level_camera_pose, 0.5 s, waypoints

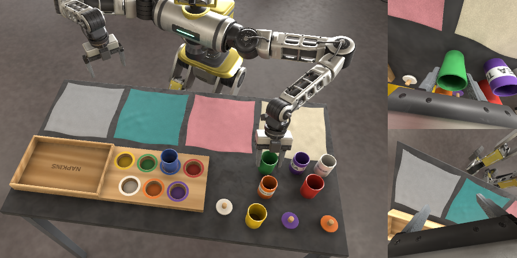R -320 831 844, 0 100 0, 87 0 49, 110. L 253 944 508, -2 93 -37, 100 1 -4, 60. Base. Camera 1003, 0 82 57, 100 0 0
R420708461500600500587500549110 L563736377498593463600501496060 B500500500

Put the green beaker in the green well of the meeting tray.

R420708461500600499587501549110 L563733377498593463600501496051
